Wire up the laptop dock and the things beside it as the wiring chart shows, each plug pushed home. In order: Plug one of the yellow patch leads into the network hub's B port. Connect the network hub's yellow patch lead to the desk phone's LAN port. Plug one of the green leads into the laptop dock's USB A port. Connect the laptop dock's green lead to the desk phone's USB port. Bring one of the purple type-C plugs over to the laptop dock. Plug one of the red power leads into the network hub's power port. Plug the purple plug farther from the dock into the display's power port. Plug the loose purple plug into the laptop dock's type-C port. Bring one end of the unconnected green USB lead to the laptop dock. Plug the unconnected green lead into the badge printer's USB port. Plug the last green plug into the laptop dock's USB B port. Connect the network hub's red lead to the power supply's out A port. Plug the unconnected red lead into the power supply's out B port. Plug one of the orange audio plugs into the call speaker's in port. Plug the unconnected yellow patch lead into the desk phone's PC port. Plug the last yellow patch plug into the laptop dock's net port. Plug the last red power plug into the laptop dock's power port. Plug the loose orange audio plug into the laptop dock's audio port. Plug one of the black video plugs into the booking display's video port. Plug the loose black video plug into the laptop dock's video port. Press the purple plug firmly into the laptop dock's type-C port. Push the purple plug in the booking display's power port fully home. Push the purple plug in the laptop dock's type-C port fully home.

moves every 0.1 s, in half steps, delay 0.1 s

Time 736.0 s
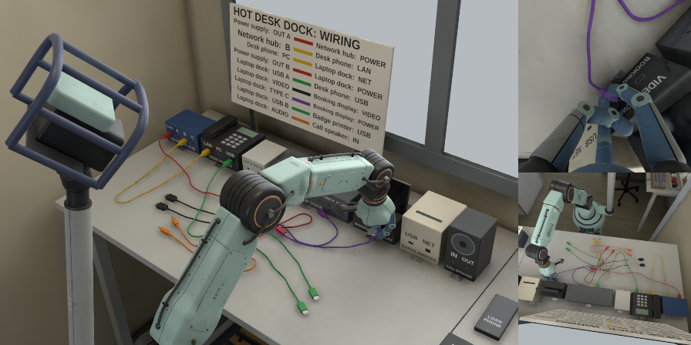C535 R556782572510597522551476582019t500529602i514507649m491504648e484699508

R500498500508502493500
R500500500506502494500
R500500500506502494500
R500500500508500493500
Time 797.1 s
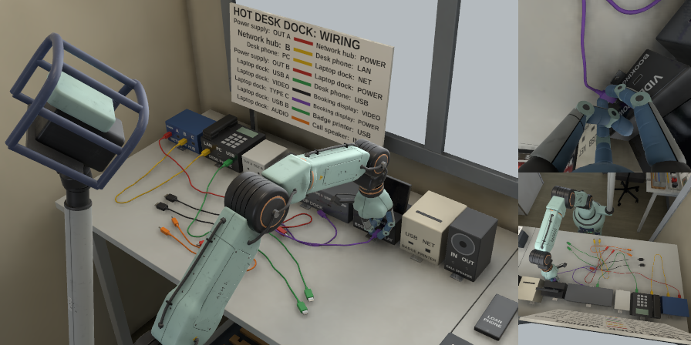C535 R556782574510599508563487577019t500529602i512504647m489502647e485704513

hold
hold
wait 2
R504502502502498499500
R504502500503496498500
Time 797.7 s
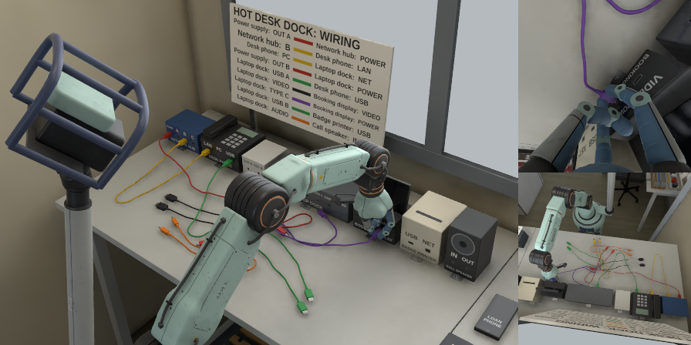C535 R556782574510599508563487577019t500528602i512504647m489502647e485704513

R504500500505494497500
R503500501505494497500
R501500502505500497500
R502500503504506495500
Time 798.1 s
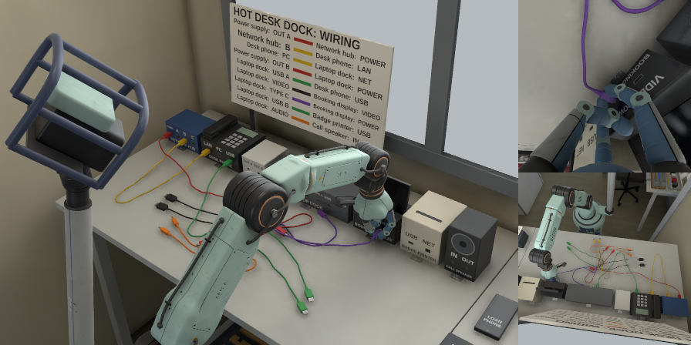C535 R556782574512599511560484579019t500529602i512503647m489502647e484702512

R502500503504508495500
R500500504505508497500
R500500504505508497500
R500500504504508495500
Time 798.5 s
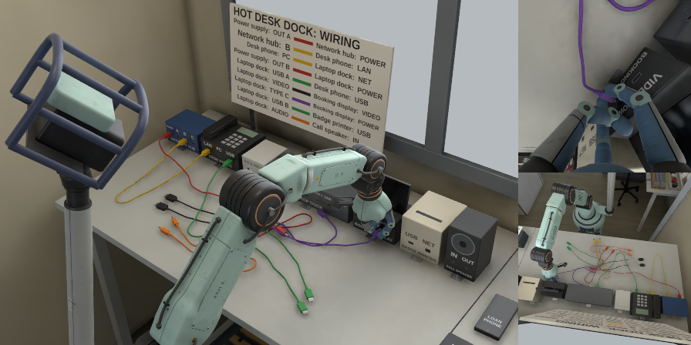C535 R556782574515598514563480575018t500528602i512502647m489502647e483700510

R502500503504502495500
R504500502503496498500
R504498500502494499500
R504500500500494500500
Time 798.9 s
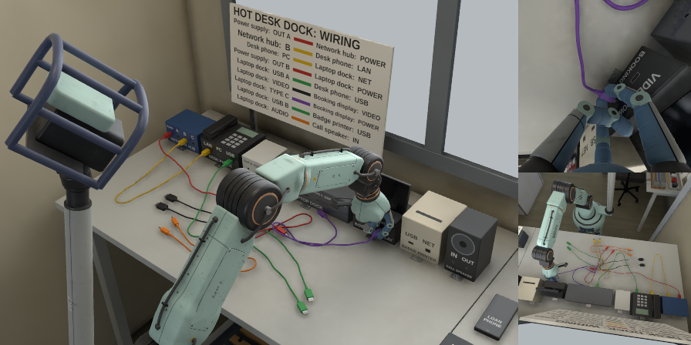C535 R556782574517597516564477573018t500529602i512502647m489501647e482699510

R504500502
hold
hold
R504500502502502499500
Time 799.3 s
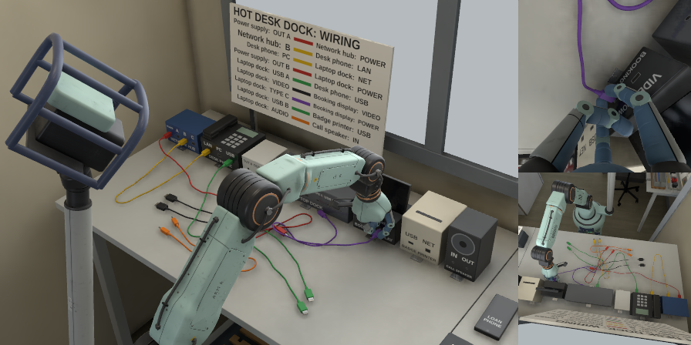C535 R556782574516597516562477575018t500528602i512502647m489501647e482699510

hold
hold
R504500502501498497500
R505498501501494497500
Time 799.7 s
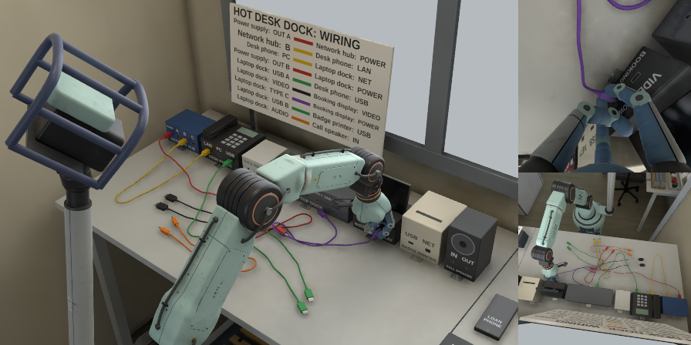C535 R556782574517597517562476575018t500528602i512502647m489501647e482699509

R505498501502494499500
R505500501503496498500
R504500502503500498500
R502498503503504498500
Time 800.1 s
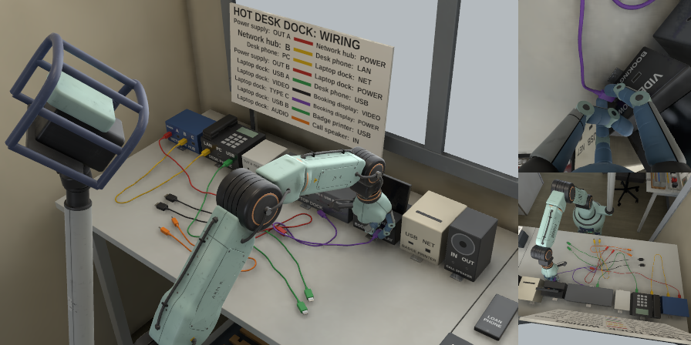C535 R556782574517597518559475577018t500529602i512501647m489501646e482699509

R502498503502508496500
R502498503502508496500
R502500503503508498500
R502500503502508499500
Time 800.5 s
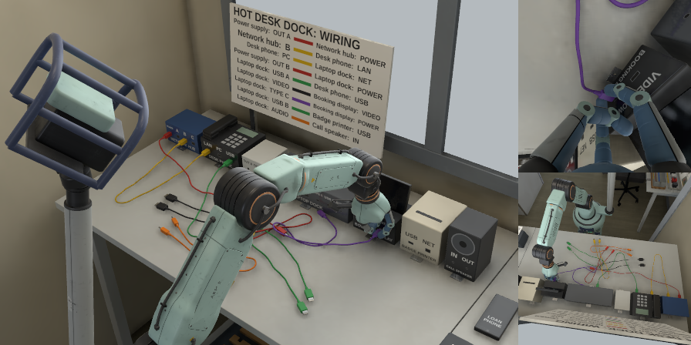C535 R556782574520596519562473574018t500528602i512501647m489501646e481698508

R504500502502502499500
R505500501502496499500
R505498501501492497500
hold
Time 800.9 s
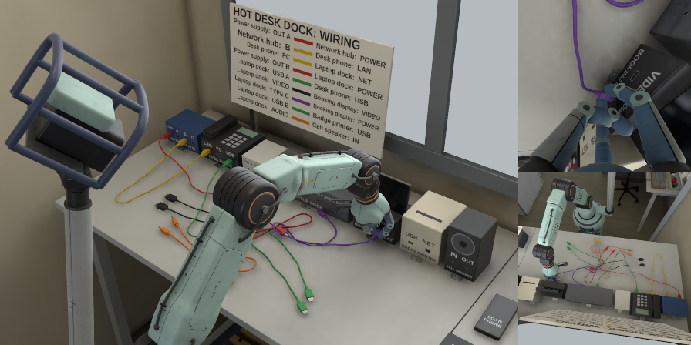C535 R556782574520596520563472572018t500529602i512501647m489501646e480697508

hold
hold
hold
hold
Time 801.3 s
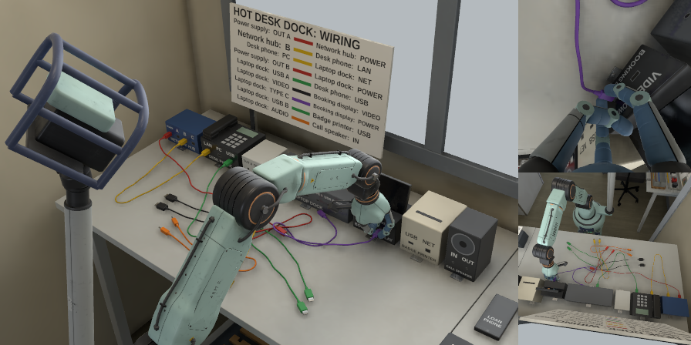C535 R556782574520596520561472574018t500528602i512501647m489501646e480697508

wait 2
R505500501502498499500
R505500501503496498500
R506498503503494498500
R506498503
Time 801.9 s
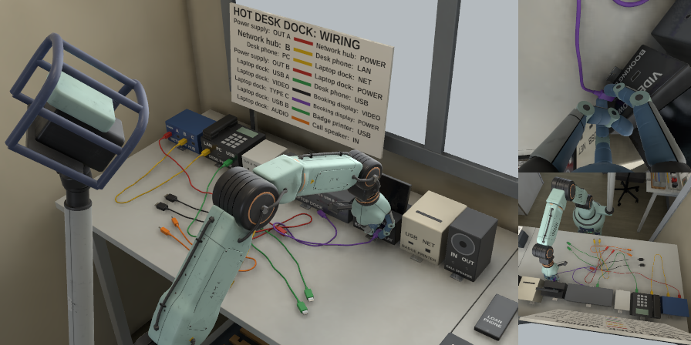C535 R557782574520595522559470575018t500529602i512501647m489501646e480697508

R505500504503502498500
R503500505503506498500
R501498506503510498500
R501498506502510496500
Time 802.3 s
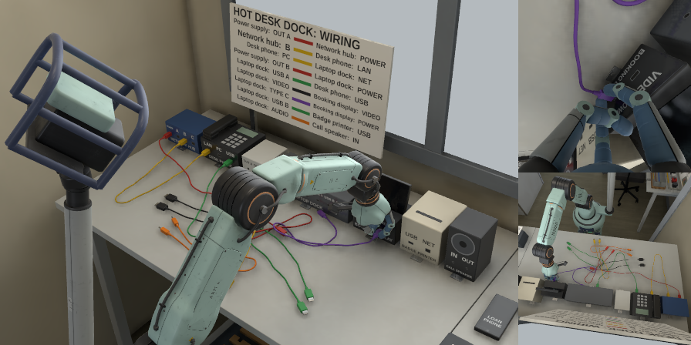C535 R557782574522595522560469573018t500528602i512500646m489500646e480696507

R503498505502510496500
R504500507503510498500
R504500507502502499500
R506500503501494497500
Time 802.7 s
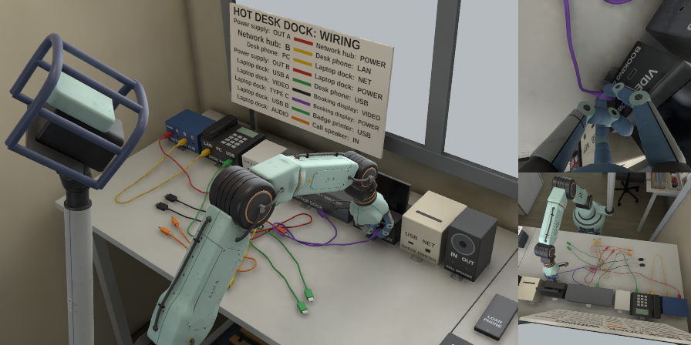C535 R556782575524594522565467569018t500528602i512499646m489499646e479696507

R507500500501492497500
R506500503502494499500
Ri494510501m505510501
Ri491515500m507516501
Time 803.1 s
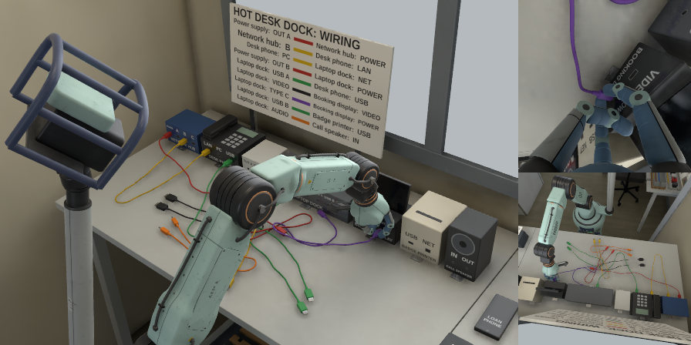C535 R557782575524594524561467572018t500529602i512499646m489499646e479696507

R505500504502502499500i489517500m509519500
R503500501i485514496m513515496
Ri482509494m516510494
Ri480503491m519503492
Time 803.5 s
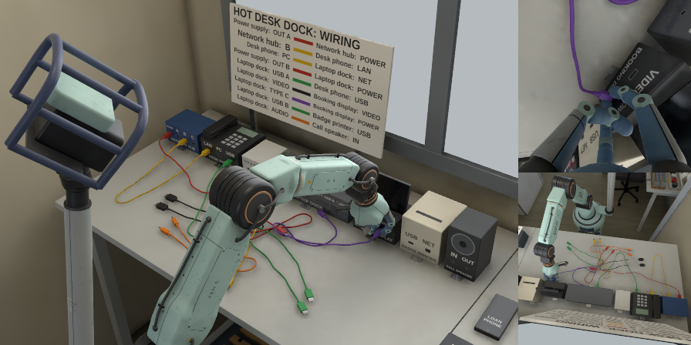C535 R557782574524594524562466571025t500528602i512511649m488511649e479696507

hold
hold
R504500502
R503500501
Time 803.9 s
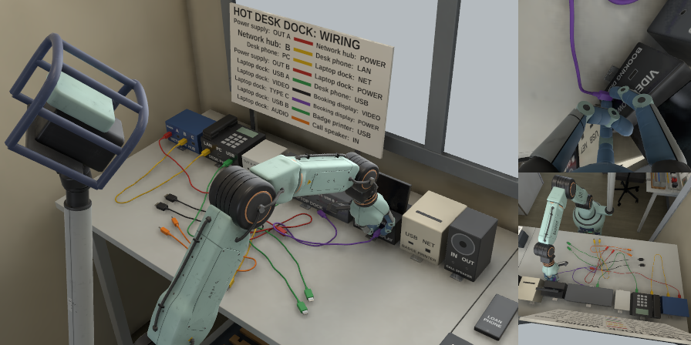C535 R557782574524594524562466571024t500529602i511511649m488511649e479695507

R502500499
R501500497
R498500497
R497498495
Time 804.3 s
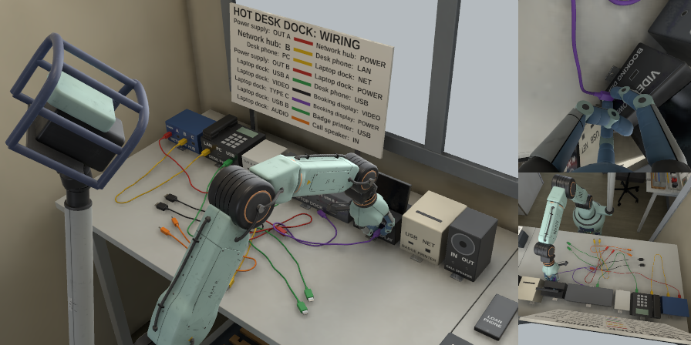C535 R556782574524594524561466571026t500529602i512512649m488513649e478695506

R496498493
R495498491
R491500489
R490502487
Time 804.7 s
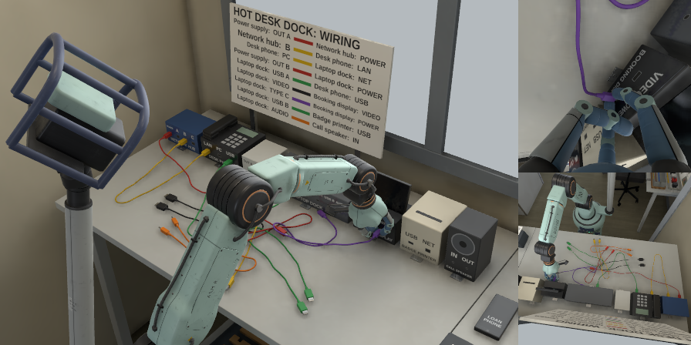C535 R555782573524594524562466571029t500529602i512516649m488516649e478694505

R490506487
R490508487
R492508491
R494510494
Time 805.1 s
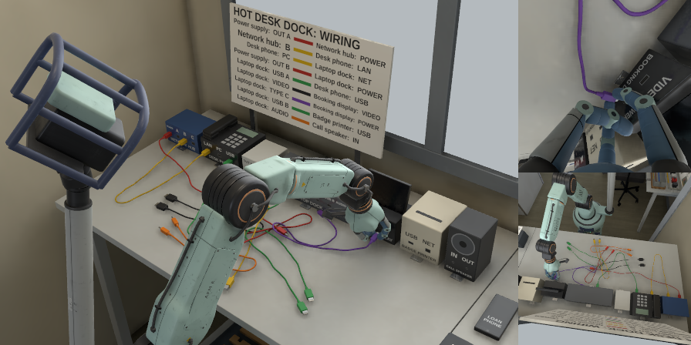C535 R553783570524594524561466571029t500528602i511516649m488516649e476692504

hold
R499502498498500501500
hold
hold
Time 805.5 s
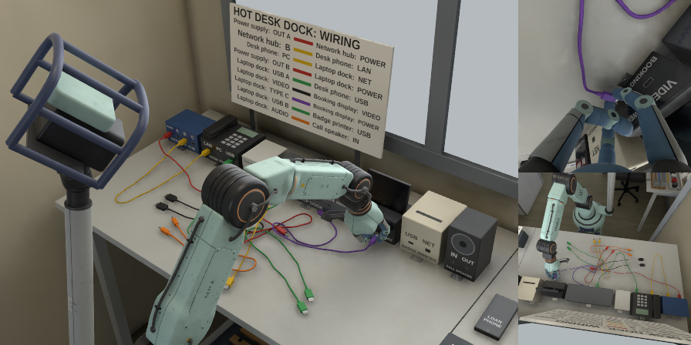C535 R552784569524594524562466571029t500528602i511516649m488516649e476692503

hold
R496500498
R493500492
R487498486
R482496481
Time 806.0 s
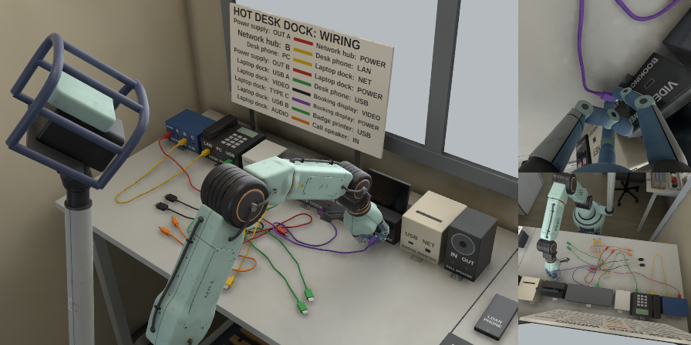C535 R552784568524594523562467571029t500529602i511516649m488516649e475691503

R477496476500504500500
R474496476500508500500
R473496474500510500500
R473496474500512500500
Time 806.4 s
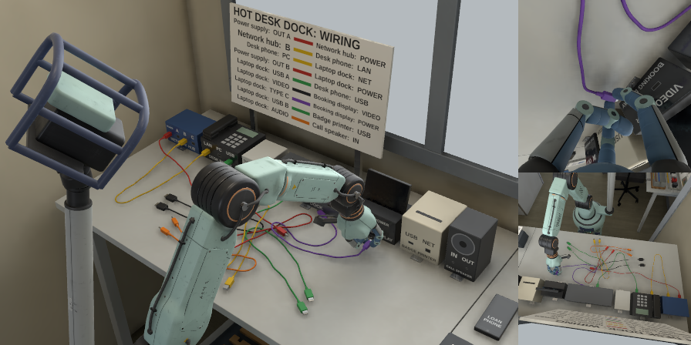C535 R547784564525594523564466569029t500528602i511516649m488516649e471688499

R474498476500514500500
R473498474500516500500
R473498474498518501500
R473500474498518501500
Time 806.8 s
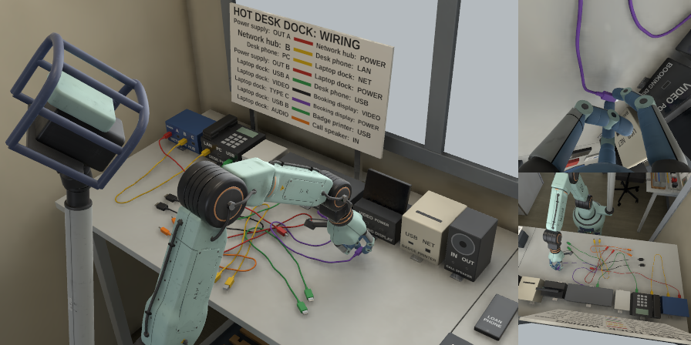C535 R541783558528594521571466562029t500529602i511516649m488516649e465684495

R474500476500518500500
R474498476501518502500
R474498476501520502500
R474500476500520500500
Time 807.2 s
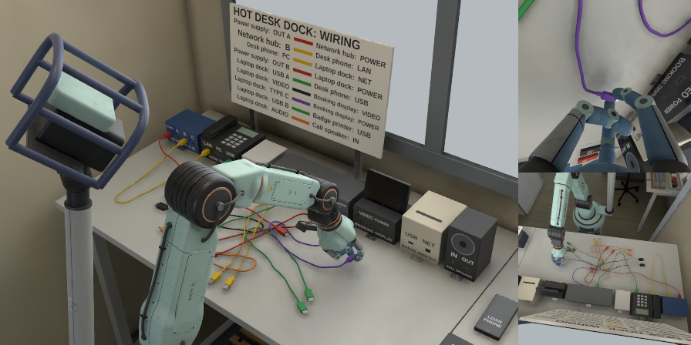C535 R535783552530594517579466552029t500528602i511516649m488516649e460681492

R474500476498520501500
R473500474498520501500
R473500474500518500500
R473500474500518500500
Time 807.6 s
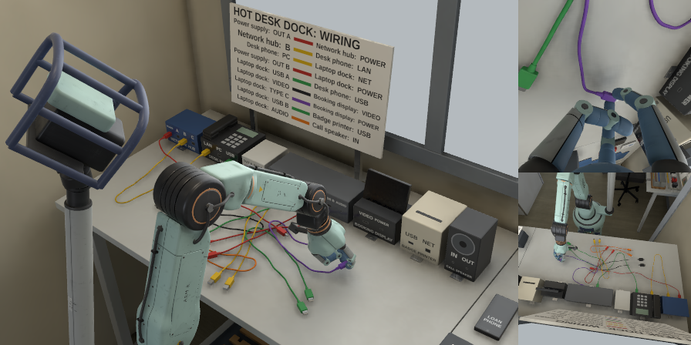C535 R529783546532594511586466539029t500528602i511516649m488516649e456679488

R474502476498518501500
R474502476498516501500
R473504474500514500500
R473504474500514500500
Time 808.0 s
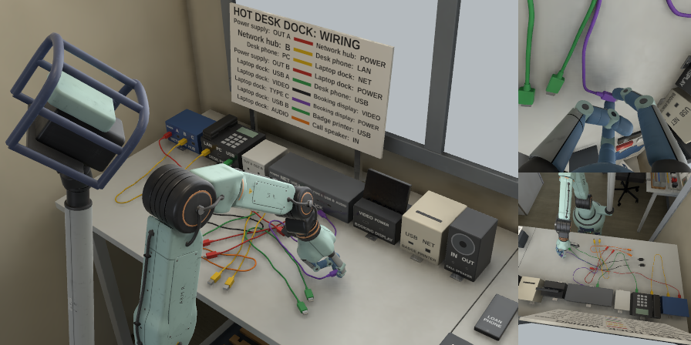C535 R524783541533594507590466527029t500529602i511516649m488516649e452677484

R473504474500510500500
R474504476500508500500
R477506476
R482508481499502503500
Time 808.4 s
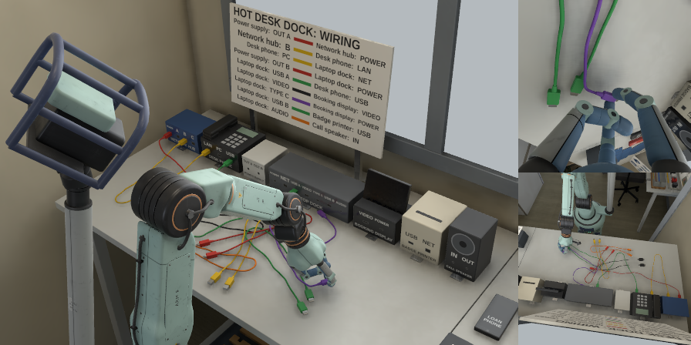C535 R518784535534594505592466519029t500528602i511516649m488516649e448676480

R487508486
R493506492
hold
R499502498
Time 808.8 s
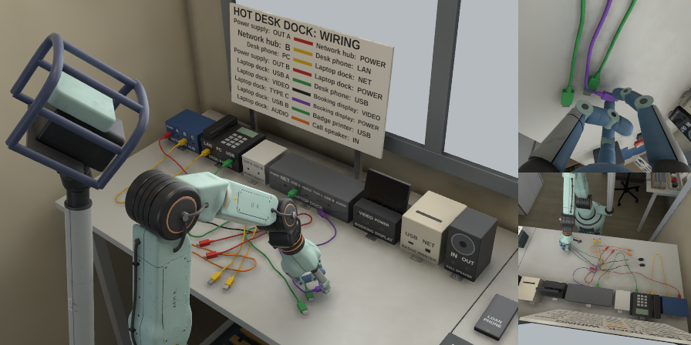C535 R515786532533594504592467518029t500529602i511516649m488516649e446675478

hold
hold
hold
hold
R500502500500500504500
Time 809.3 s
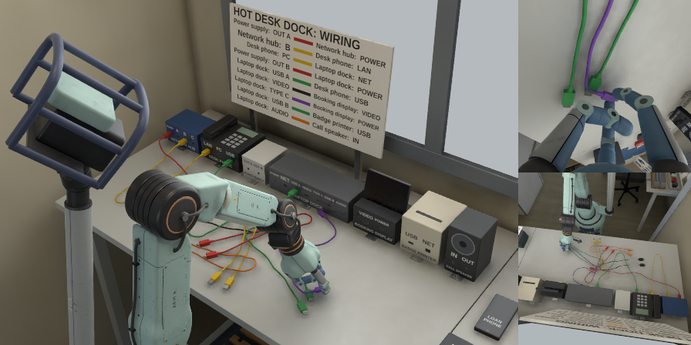C535 R514786531533594504592467518029t500528602i511516649m488516649e446675478

R501504497498502513500
R502504496498502520500
R502504499498502524500
R503504501498504524500
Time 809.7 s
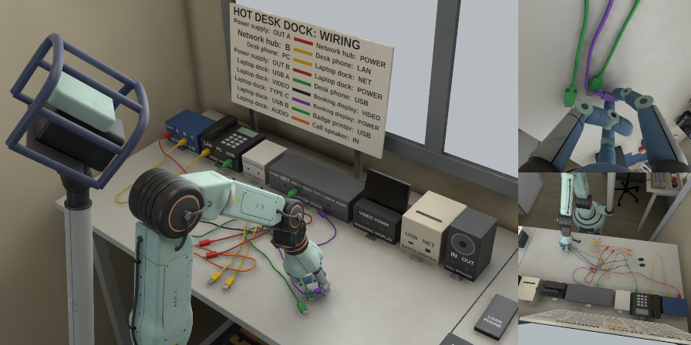C535 R514787531525597503595475518029t500528602i511516649m488516649e448676480

R502504499499504522500
R502502499499502519500
R502502499500500512500
R502502499500500504500
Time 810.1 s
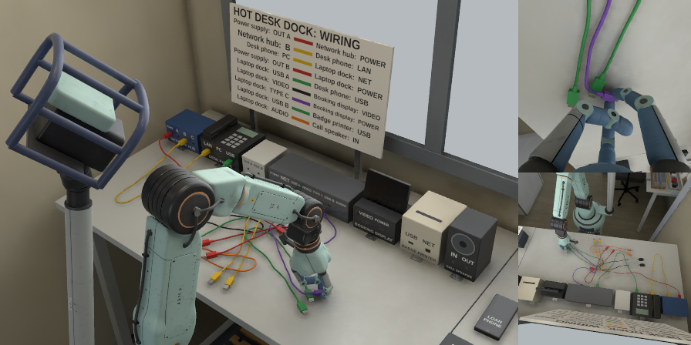C535 R514787531508600502598492516029t500529602i511516649m488516649e453677484

hold
hold
hold
hold
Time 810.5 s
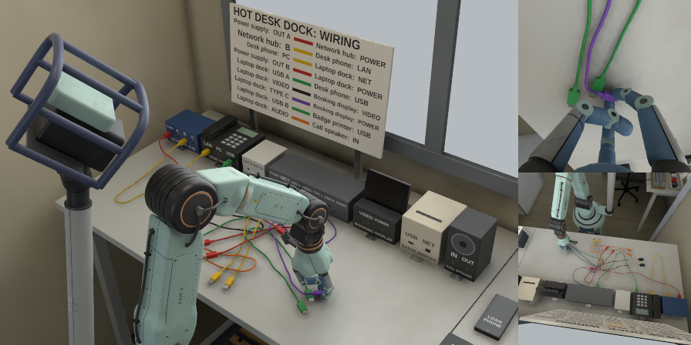C535 R514788531506600502599494516029t500528602i511516649m488516649e453677485

hold
Ri514491497m486490497
Ri521488497m479488497
Ri521489497m479489497
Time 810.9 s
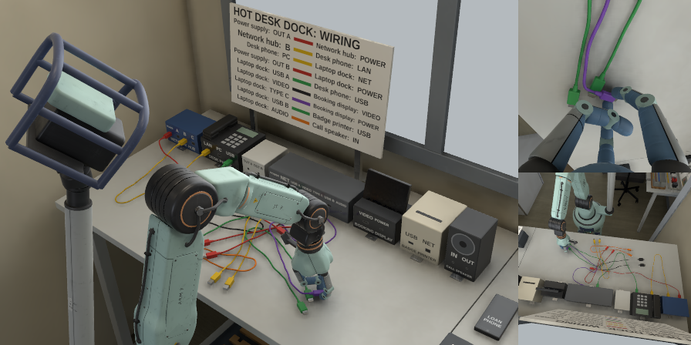C535 R514788531506600502599494516028t500529602i516510647m484510647e453677485

Ri504498499m497499499
Ri491504500m510504500
Ri488506501m513505501
Ri491504500m509503500
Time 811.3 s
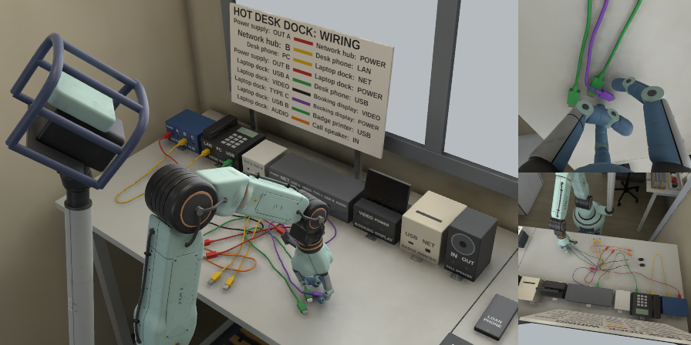C535 R514788531506600502599494516035t500528602i523507646m477507646e453677485

hold
Ri498500500m502501500
hold
hold
hold
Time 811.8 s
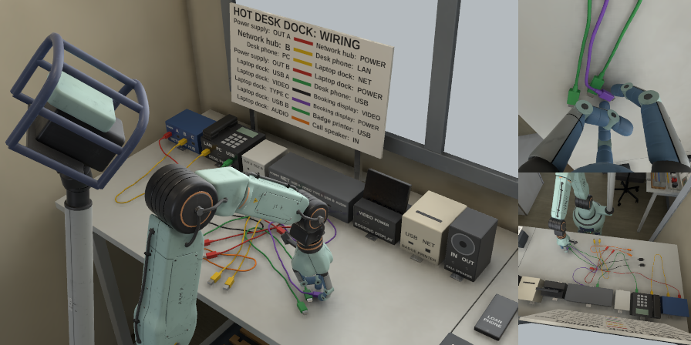C535 R514788531506600502599494516029t500528602i517510647m483510647e453677485

hold
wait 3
R498502501500502500500
R498502501498506501500
R497500499499510503500
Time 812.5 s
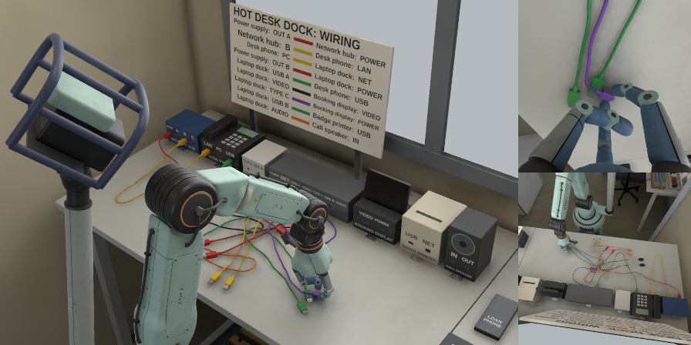C535 R514788531506600502599494515029t500528602i517509647m483510647e453677485

R497500499499516503500
R497500499499518503500
R497500499499518503500
R497502499499512503500
